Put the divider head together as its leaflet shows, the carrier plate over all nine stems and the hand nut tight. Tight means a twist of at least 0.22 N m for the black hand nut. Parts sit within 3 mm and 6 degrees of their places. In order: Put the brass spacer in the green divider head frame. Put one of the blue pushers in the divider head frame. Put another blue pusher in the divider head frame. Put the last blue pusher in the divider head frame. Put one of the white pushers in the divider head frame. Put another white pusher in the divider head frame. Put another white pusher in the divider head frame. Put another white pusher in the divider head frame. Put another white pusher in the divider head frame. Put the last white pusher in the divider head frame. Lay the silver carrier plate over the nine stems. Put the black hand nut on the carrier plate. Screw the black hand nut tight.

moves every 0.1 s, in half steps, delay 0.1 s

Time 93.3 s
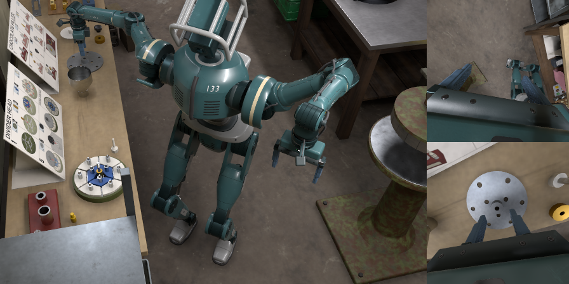C547 R359843705501600499489501599051e426782674 L567755460500600499410500544110e602717525

hold
hold
hold
hold
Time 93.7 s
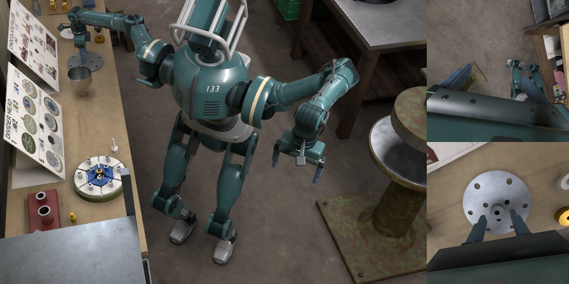C547 R359846705500600499489501599051e426783674 L567755460500600499410500544110e602717525

R499512498
R498526497503500501500
R498532497
R499530498
R500518500
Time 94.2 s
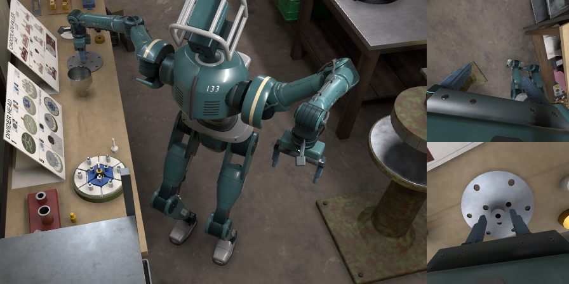C547 R358851704500600501489499599051e426785674 L567755460500600499410500544110e602717525

hold
hold
R500500500500500500460
R500500500500500500460
R500500500500500500460
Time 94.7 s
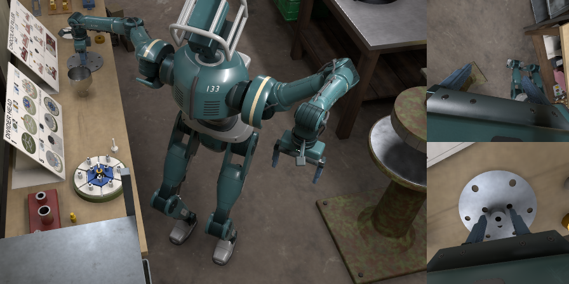C547 R358852704500600501489499599047e426786673 L567755460500600499410500544110e602717525

R500500500500500500460
R500500500500500500467
hold
R498494501
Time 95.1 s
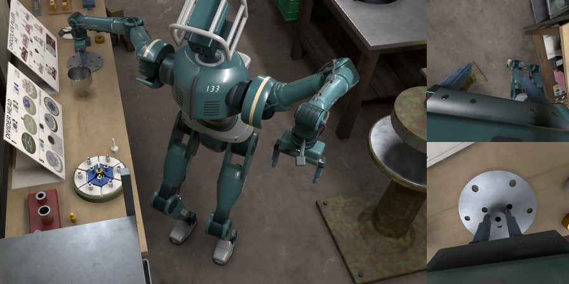C547 R358852704500600500489500599032e426786673 L567755460500600499410500544110e602717525

R500470500
R500440500
R502408499498500501500e513462508
R502386499e506452508
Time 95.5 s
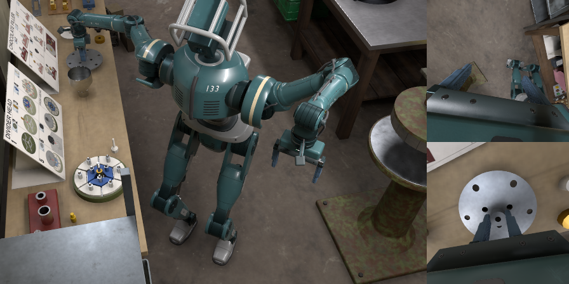C547 R358844704500600501489499599031e427780675 L567754460500600499410500544110e602717525

R501376497500498500500e506442505
R501374487500496500500e502440503
R504386456500490500500
R507406425500486500500
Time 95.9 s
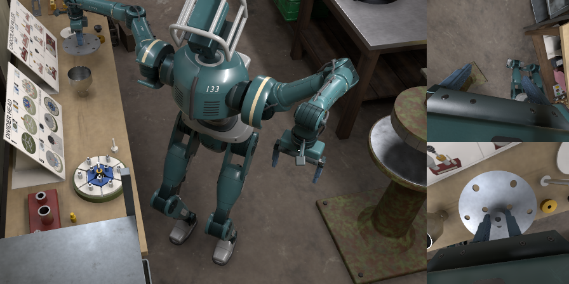C547 R358822703500600500488500599031e428772675 L567754460500600499410500544110e602717525

R511444396500484500500
R511470378499484498500
R513490370499484498500e512506504
R512498368497484499500
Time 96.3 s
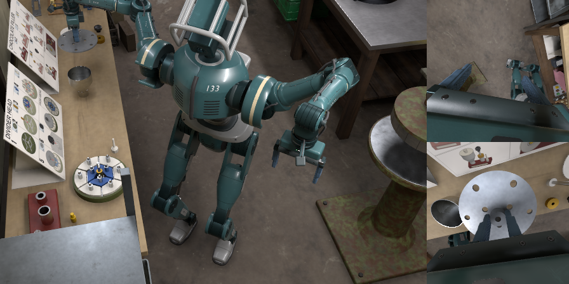C547 R360808680500600501476499597031e434766677 L567755460500600499410500544110e602717525

R513500367498484501500
R514500364498484501500
R517500365497484499500e474506494
R518500367497484499500e462508490
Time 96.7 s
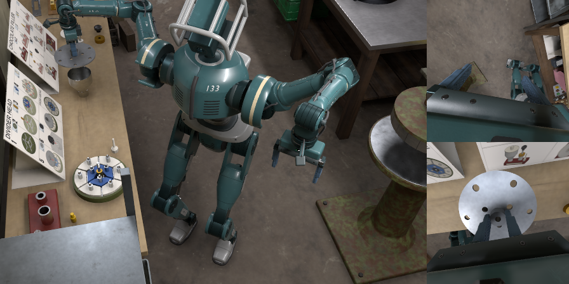C547 R363808653499600501465499594031e432766676 L567755460500600499410500544110e602717525

R520500367497484499500e458502488
R524500369499484498500e451496485
R528500367499484498500e439500479
R529498366498484501500e432496471
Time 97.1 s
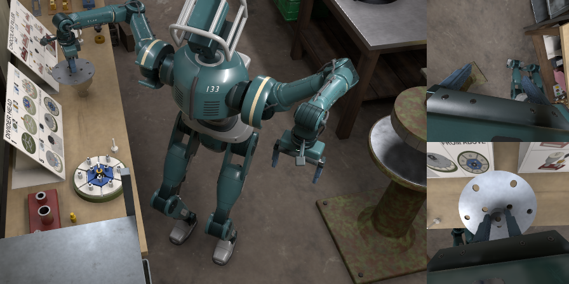C547 R368808626500600501454499589031e422766673 L567754460500600499410500544110e602717525

R534500370498484501500e426498463
R537498373497484499500e418504454
R538498375499484498500
R540498371497482499500
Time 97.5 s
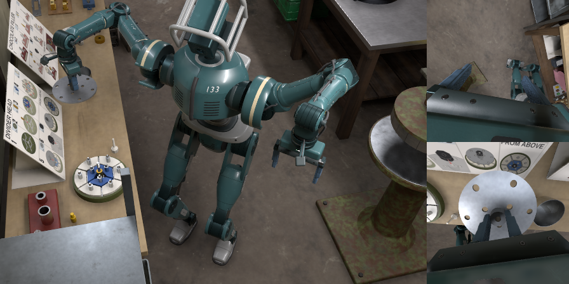C547 R374808603500600501445499584031e410766667 L567755460500600499410500544110e602717525

R543500371500482500500
R545498375500484500500
R545502375497484499500
R543508379497484499500
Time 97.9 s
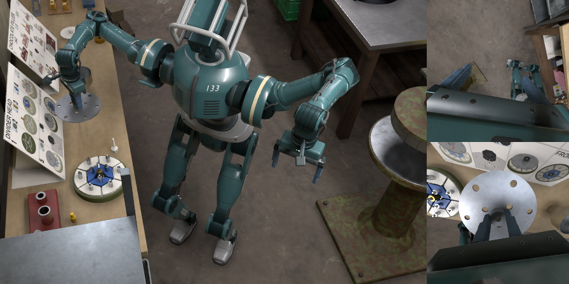C547 R382808577500600501436499576031e390767649 L567755460500600499410500544110e602717525

R539522394499486498500
R532538415500488500500
R518546449498490501500
R509544474498492501500
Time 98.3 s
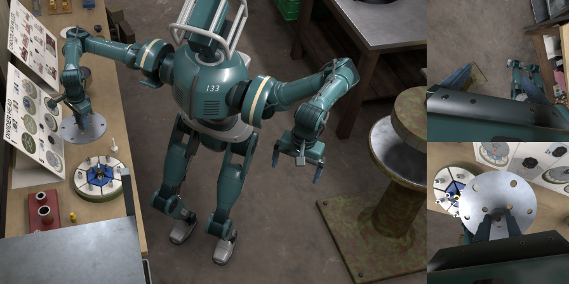C547 R391815553500600501427499569031e377772625 L567755460500600499410500544110e602717525

R503528493
hold
hold
hold
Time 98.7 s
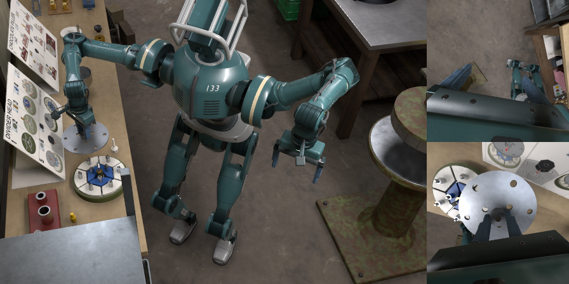C547 R392820551499600500426500567031e377773624 L567755460500600499410500544110e602717525

R511500478499498498500
R524502454
R539506432
R546508422500498500500
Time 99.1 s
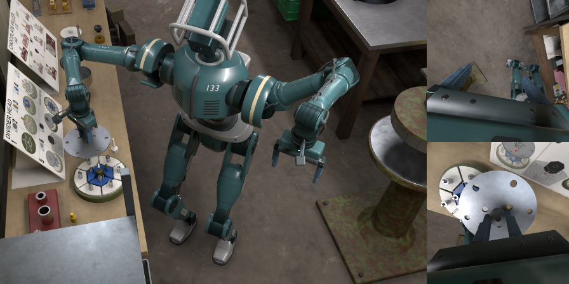C547 R396821543500600500425500566031e375776614 L567755460500600499410500544110e602717525

R548508421500496500500
R542506427500496500500
R534504443
R526502456498498501500
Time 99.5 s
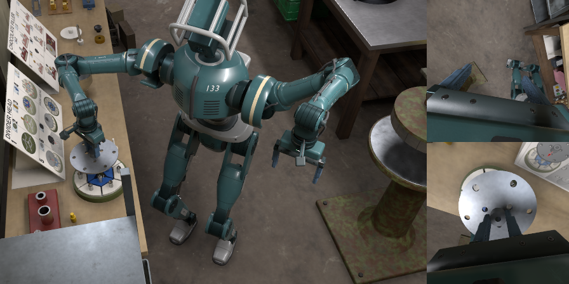C547 R405823528500600501424500564031e374781595 L567755460500600499410500544110e602717525

R513500477498498501500
hold
hold
hold
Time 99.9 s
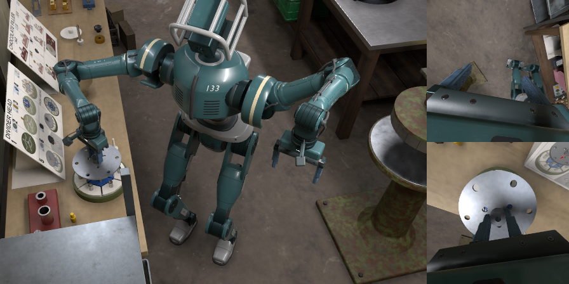C547 R406823525500600500423500564031e375781592 L567755460500600499410500544110e602717525

R501502502
R501508502
R499512503
R499514503
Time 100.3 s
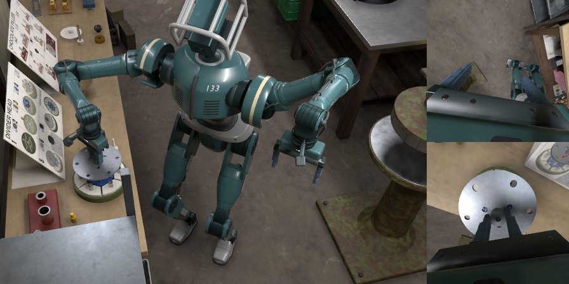C547 R407825526500600500423500564031e375782592 L567755460500600499410500544110e602717525

hold
R500502500
hold
hold
R500516500e498498504
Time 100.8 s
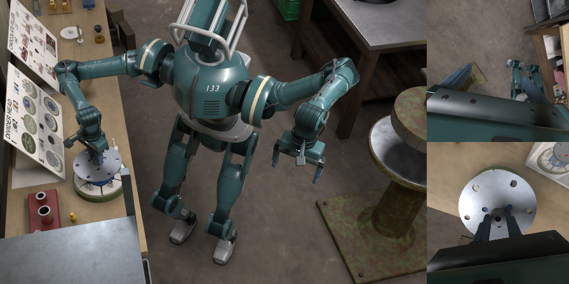C547 R406826526500600500423500564031e375782592 L567755460500600499410500544110e603717525

R500534500
R501536502
R501528502
R501522502
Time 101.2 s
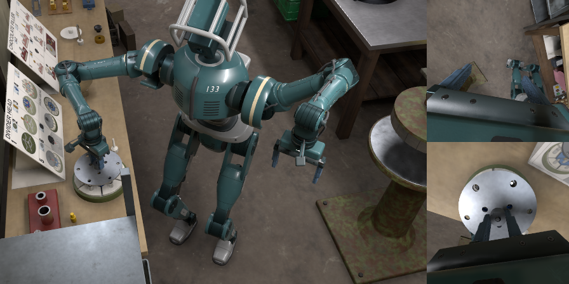C547 R406833526500600500423500564031e375783593 L567755460500600499410500544110e602717525

R500518500
hold
hold
hold
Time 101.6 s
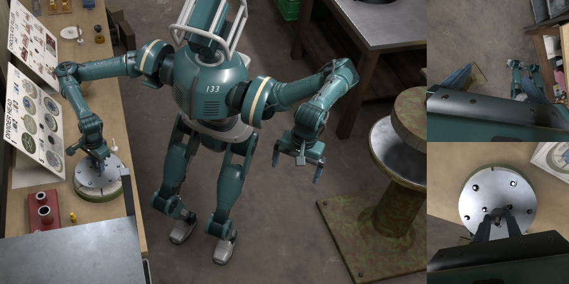C547 R406836526500600500423500564031e375785593 L567755460500600499410500544110e602717525

R500500500500500500525
hold
hold
hold
hold
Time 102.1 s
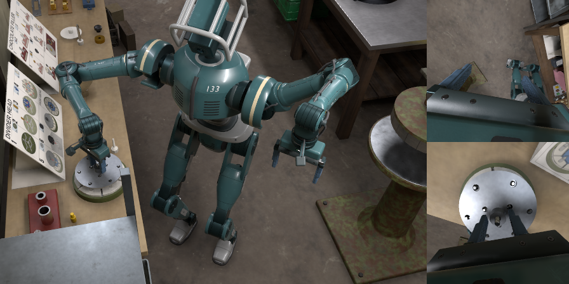C547 R406836526500600500423500564050e375785593 L567755460500600499410500544110e602717525

hold
R501486497500492500500
R499460491500478500500
R493440468500464500500
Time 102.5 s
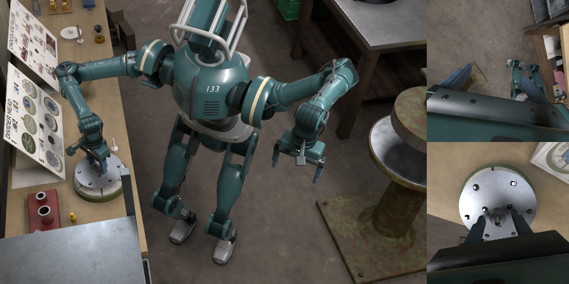C547 R406834525500600500421500561056e375784592 L567755460500600499410500544110e602717525

R487436439500452500500
R482450410500442500500
R480470390500436500500
R476490380501436502500
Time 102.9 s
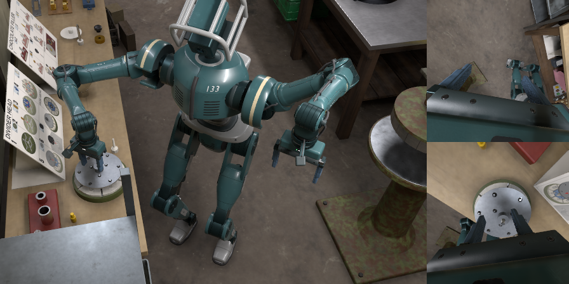C547 R404822511500600500404500528056e378781577 L567755460500600499410500544110e602717525

R476498376501436502500
R476504376498434501500
R476510376498434501500
R477528385498434501500
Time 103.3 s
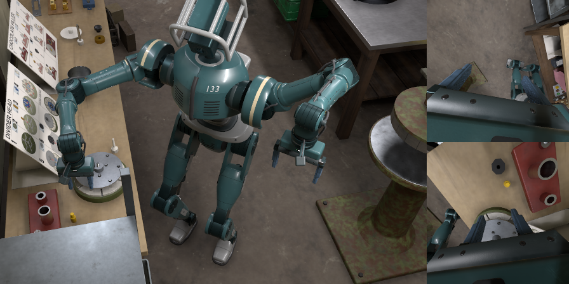C547 R399822486501600501402501482056e389779556 L567755460500600499410500544110e602717525

R480556397498436501500
R485580428498444501500
R491592465497460502500
R495588489497476502500
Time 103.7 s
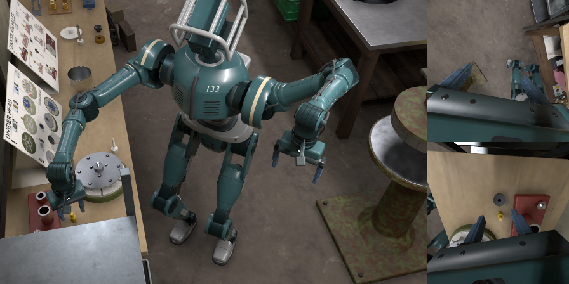C547 R396831469501600501416502446056e401780543 L567755460500600499410500544110e602717525

R497572499
R500546500
R498522501
hold
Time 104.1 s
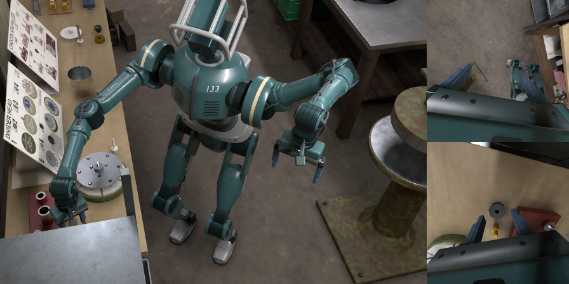C547 R395846467500600500422500437056e404786541 L567755460500600499410500544110e602717525

hold
hold
R503512501500498500500
R504526499
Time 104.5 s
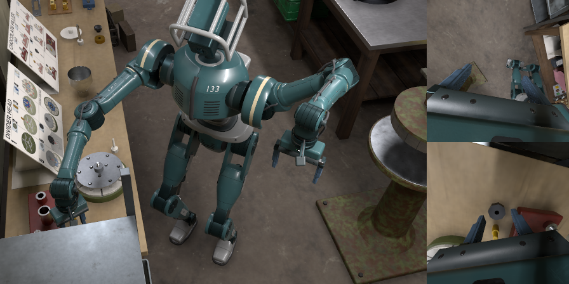C547 R395847467500600500422500438056e404786542 L567755460500600499410500544110e602717525

R504534499
R502532499
R500520500
hold
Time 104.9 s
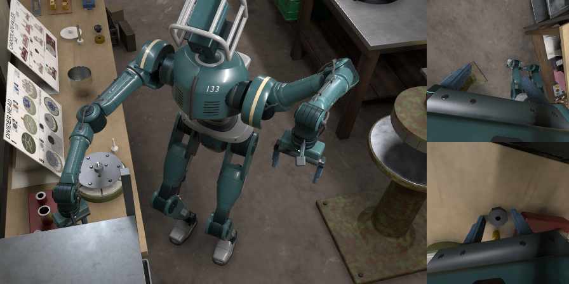C547 R396854467500600500422500437056e405789541 L567755460500600499410500544110e602717525

hold
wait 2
R500500500500500500460
R500500500500500500460
R500500500500500500460
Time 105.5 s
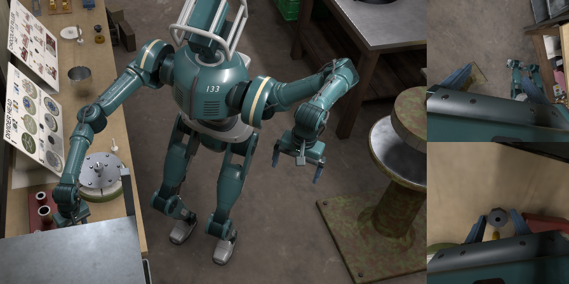C547 R396854467500600500422500437045e406789541 L567755460500600499410500544110e602717525

R500500500500500500460
R500500500500500500490
R500500500500500500490
R500494500500500500490
R500470500
